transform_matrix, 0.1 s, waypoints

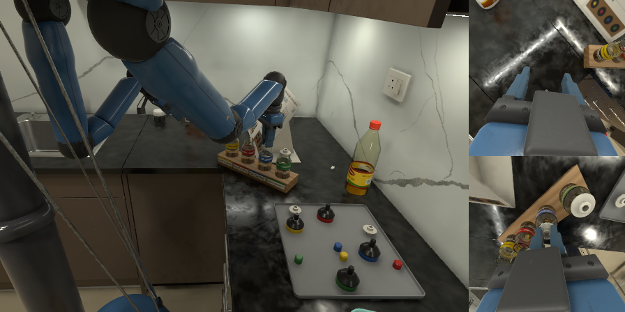R 637 -66 151, 0 1 -100, -36 -93 0, 17. L 480 309 185, 61 0 -79, 0 -100 0, 66. Base. Camera -138 -650 616, 63 61 -48, 71 -70 5
right matrix: 0.933 -0.359 -0.003 0.637 -0.359 -0.933 0.005 -0.066 -0.005 -0.004 -1.000 0.151; gripper: 0.017
left matrix: 0.791 -0.004 0.612 0.480 -0.001 -1.000 -0.005 0.309 0.612 0.003 -0.791 0.185; gripper: 0.066
base: 0.000 0.000 0.000

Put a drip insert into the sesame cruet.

right matrix: 0.933 -0.359 -0.004 0.637 -0.359 -0.933 -0.004 -0.066 -0.003 0.005 -1.000 0.148; gripper: 0.034
left matrix: 0.791 -0.004 0.612 0.481 -0.001 -1.000 -0.005 0.309 0.612 0.003 -0.791 0.185
base: 0.000 0.000 -0.001
